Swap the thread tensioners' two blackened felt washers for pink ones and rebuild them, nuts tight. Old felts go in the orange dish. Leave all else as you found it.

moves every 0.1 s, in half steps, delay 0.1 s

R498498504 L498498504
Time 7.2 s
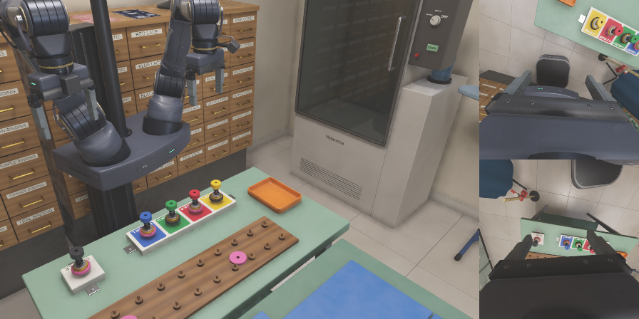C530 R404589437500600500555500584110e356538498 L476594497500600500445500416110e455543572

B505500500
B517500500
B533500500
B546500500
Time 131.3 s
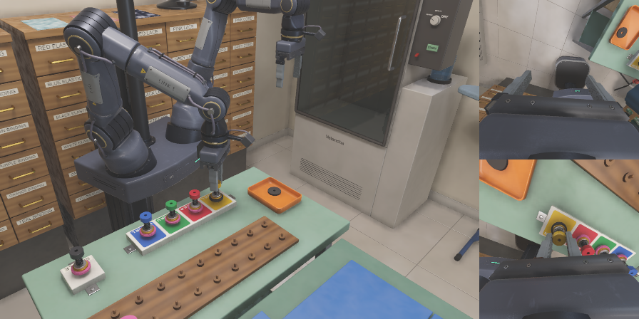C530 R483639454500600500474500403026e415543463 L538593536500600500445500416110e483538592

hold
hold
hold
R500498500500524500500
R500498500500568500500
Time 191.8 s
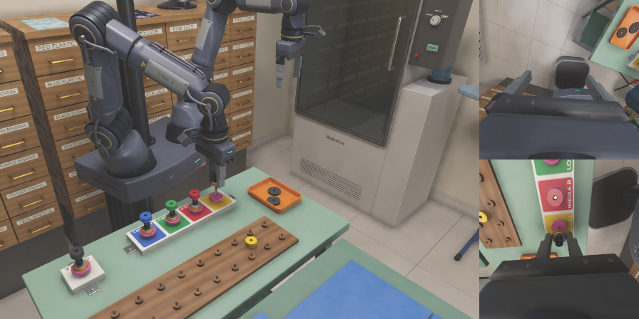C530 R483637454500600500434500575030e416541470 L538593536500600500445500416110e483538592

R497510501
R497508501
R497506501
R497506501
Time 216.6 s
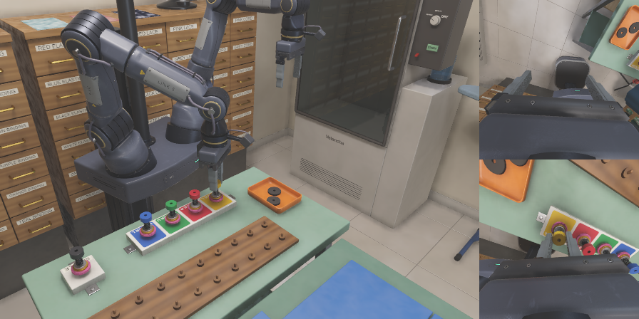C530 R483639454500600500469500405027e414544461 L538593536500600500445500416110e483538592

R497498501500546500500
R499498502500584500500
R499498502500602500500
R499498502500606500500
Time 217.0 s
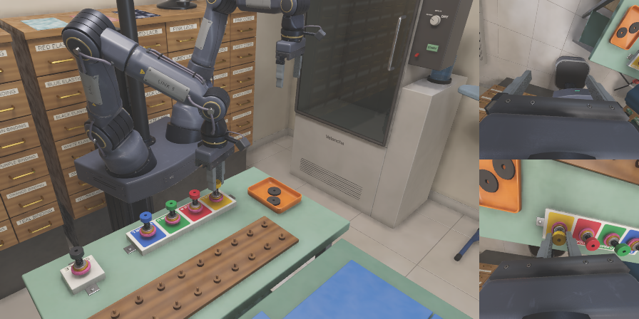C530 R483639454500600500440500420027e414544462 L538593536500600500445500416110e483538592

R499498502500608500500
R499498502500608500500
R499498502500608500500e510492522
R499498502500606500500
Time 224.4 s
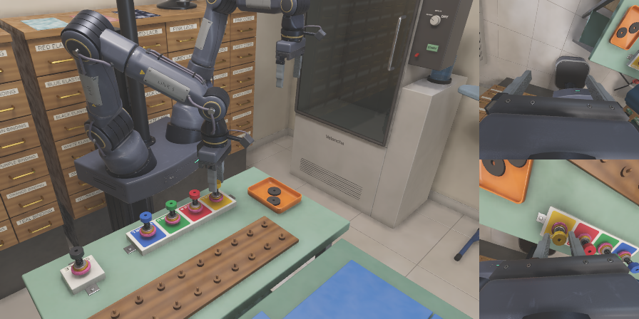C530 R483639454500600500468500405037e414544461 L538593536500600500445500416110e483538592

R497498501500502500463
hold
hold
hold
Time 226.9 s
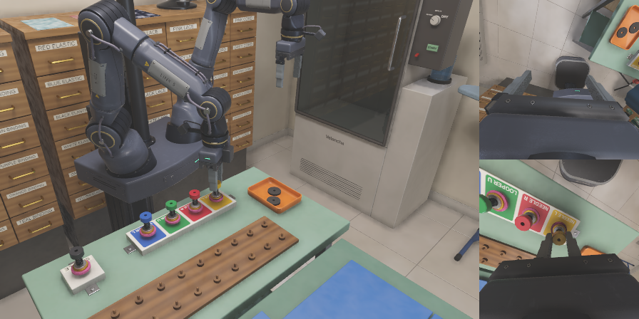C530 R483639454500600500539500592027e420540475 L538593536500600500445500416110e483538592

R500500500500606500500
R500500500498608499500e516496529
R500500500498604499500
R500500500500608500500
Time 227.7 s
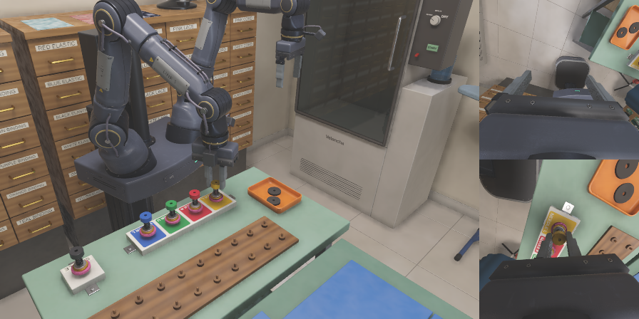C530 R483639454500600500591500459027e425538485 L538593536500600500445500416110e483538592

R500500500500608500500
R500500500500606500500
R500500500500608500500
R499500502500606500500
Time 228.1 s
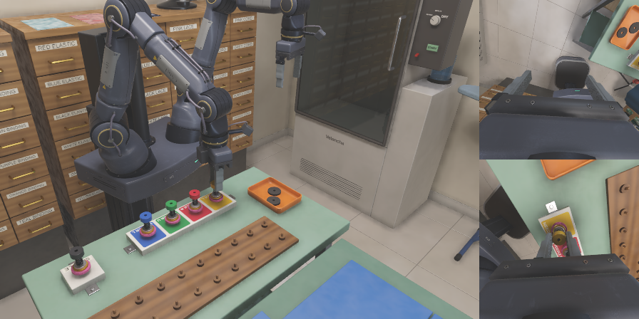C530 R483640454500600500534500406027e429539492 L538593536500600500445500416110e483538592

R499500502500606500500
R497500501500584500500
R497500501500540500500
R497500501500514500500
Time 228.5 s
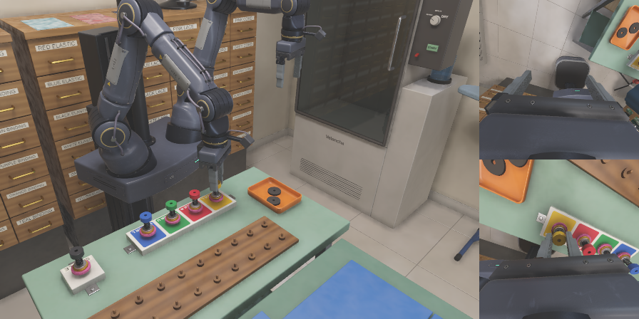C530 R484640454500600500464500407027e434540500 L538594536500600500445500416110e483538592

hold
hold
R497500501500504500514
hold
hold
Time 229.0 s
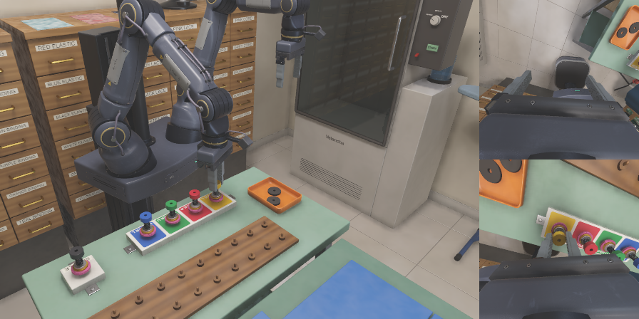C530 R484640454500600500459500409026e435540501 L538593536500600500445500416110e483538592

hold
R497498501
R497498501500500500500
hold
hold
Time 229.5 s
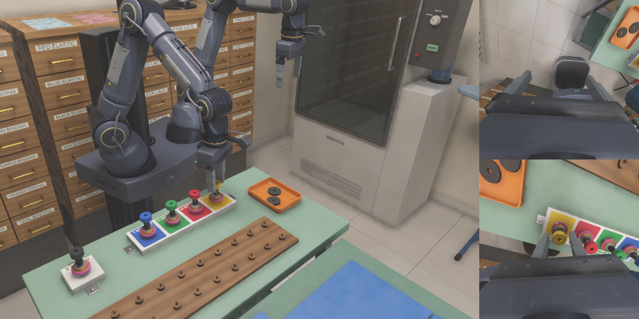C530 R483640454500600500458500409040e435540501 L538593536500600500445500416110e483538592

R498474499e498500514
R498450499500498500500e494498528
R497442501500484500500e484492517
R494446499500468500500
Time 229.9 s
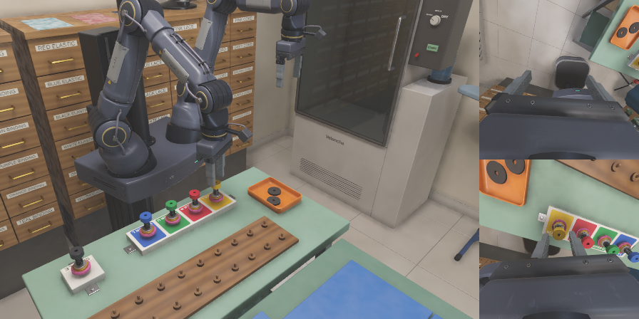C530 R483633454500600500460500408040e434540504 L538593536500600500445500416110e483538592

R487452494500462500500
R481456489500462500540
R476462485500462500500
R471468483500460500500
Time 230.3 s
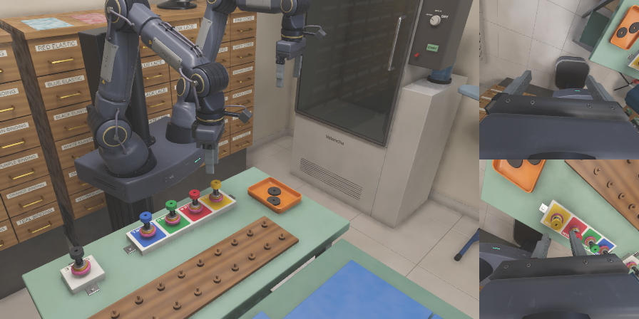C530 R481623452500600500487500401040e426537501 L538594536500600500445500416110e483538592

R463476479500460500500
R457482474500462500500
R451486472499462502500
R448488470499462502500
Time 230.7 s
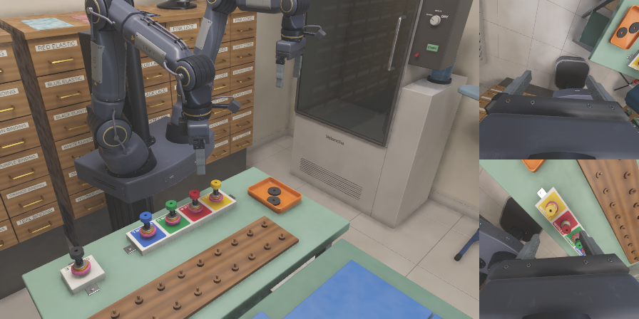C530 R473618447501600500516500401080e416535495 L538593536500600500445500416110e483538592

R448488470500462500500
R449490471500462500500
R453492473500464500500
R459492475500468500500
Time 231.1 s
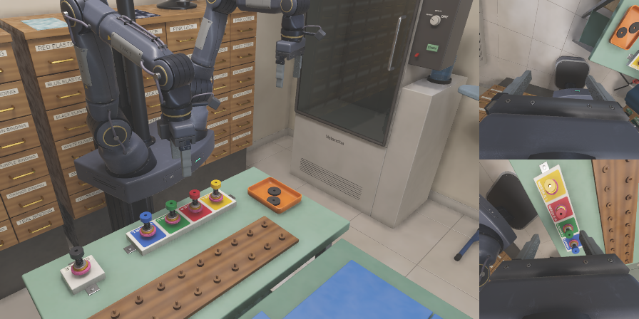C530 R462616441500600500544500410080e404534488 L538593536500600500445500416110e483538592

R475494487500482500500
hold
hold
hold
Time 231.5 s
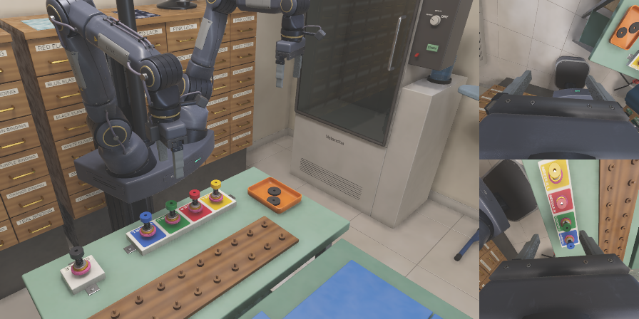C530 R458615438501600500554500416080e398535484 L538593536500600500445500416110e483538592

hold
hold
hold
hold
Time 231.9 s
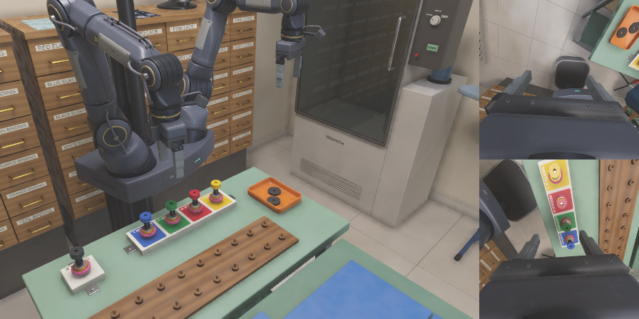C530 R458615438500600500554500416080e398535484 L538593536500600500445500416110e483538592

hold
hold
hold
hold
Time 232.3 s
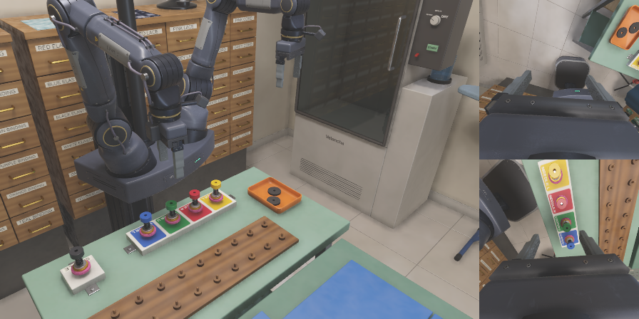C530 R458615438500600500554500416080e398535484 L538593536500600500445500416110e483538592

done
